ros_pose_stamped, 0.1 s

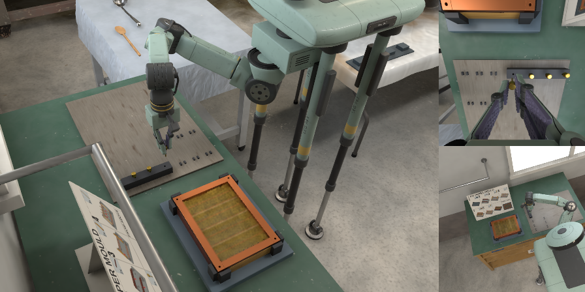R 634 79 132, 0 0 -100, 100 0 0, 11. Base. Camera 963 899 990, -38 -60 -70, -86 50 4
pose: {position: {x: 0.6338, y: 0.0793, z: 0.1317}, orientation: {x: 0.708, y: 0.706, z: 0.001, w: 0.001}}
gripper: {position: 0.0112}
base: {forward: 0.0000, left: 0.0000, turn_left: 0.000}

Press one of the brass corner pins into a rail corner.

pose: {position: {x: 0.6087, y: 0.1094, z: 0.1478}, orientation: {x: 0.708, y: 0.706, z: 0.000, w: 0.000}}
gripper: {position: 0.0000}
base: {forward: -0.0001, left: 0.0002, turn_left: 0.000}
